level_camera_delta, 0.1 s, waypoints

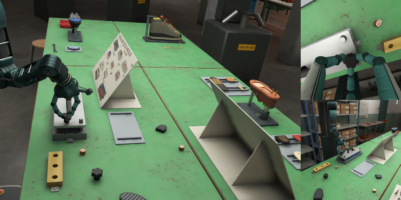R -271 638 1082, 0 100 0, -59 0 -81, 31, tips 0 -23 151, 20 12 152, -21 12 151. Base. Camera 746, 5 44 90, 99 -11 0

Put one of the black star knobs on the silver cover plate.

R500501501500555500486t500520490i475485485m524485486 B500500500
